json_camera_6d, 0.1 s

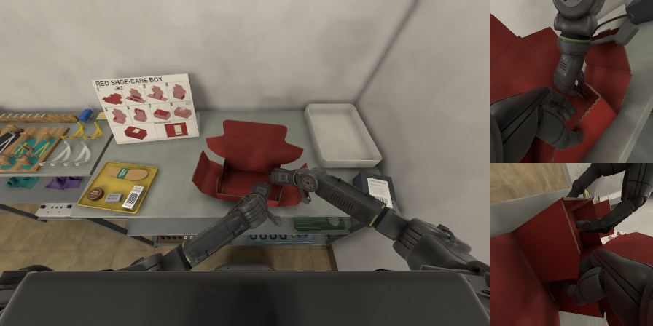R 134 72 765, 2 9 100, -100 -9 3, 0, tips 14 36 103, 17 46 106, 3 43 105, -12 40 103, -23 39 92. L 71 131 681, 4 44 90, -34 85 -40, 27, tips 12 -21 104, 18 -61 105, 3 -60 106, -10 -61 102, -23 -63 92. Base. Head 0 56. Camera 713, 0 -56 -83
{"right": {"position": [0.134, 0.072, 0.765], "rotation": [-0.096, 0.992, -0.084, -0.995, -0.094, 0.026], "gripper": 0.000, "thumb": [0.014, 0.036, 0.103], "index": [0.017, 0.046, 0.106], "middle": [0.003, 0.043, 0.105], "ring": [-0.012, 0.040, 0.103], "little": [-0.023, 0.039, 0.092]}, "left": {"position": [0.071, 0.131, 0.681], "rotation": [0.940, 0.287, -0.186, -0.339, 0.852, -0.399], "gripper": 0.027, "thumb": [0.012, -0.021, 0.104], "index": [0.018, -0.061, 0.105], "middle": [0.003, -0.060, 0.106], "ring": [-0.010, -0.061, 0.102], "little": [-0.023, -0.063, 0.092]}, "base": [0.000, 0.000, 0.000], "head": [-0.001, 0.977]}

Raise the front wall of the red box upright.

{"right": {"position": [0.135, 0.077, 0.771], "rotation": [-0.096, 0.992, -0.088, -0.995, -0.093, 0.030], "gripper": 0.000, "thumb": [0.017, 0.059, 0.090], "index": [0.016, 0.026, 0.098], "middle": [0.004, 0.035, 0.101], "ring": [-0.010, 0.036, 0.100], "little": [-0.023, 0.039, 0.092]}, "left": {"position": [0.073, 0.125, 0.685], "rotation": [0.940, 0.286, -0.185, -0.338, 0.853, -0.398], "gripper": 0.013, "thumb": [0.012, -0.024, 0.103], "index": [0.018, -0.061, 0.105], "middle": [0.004, -0.060, 0.106], "ring": [-0.010, -0.061, 0.102], "little": [-0.023, -0.063, 0.091]}, "base": [0.000, 0.000, 0.000], "head": [0.002, 0.976]}
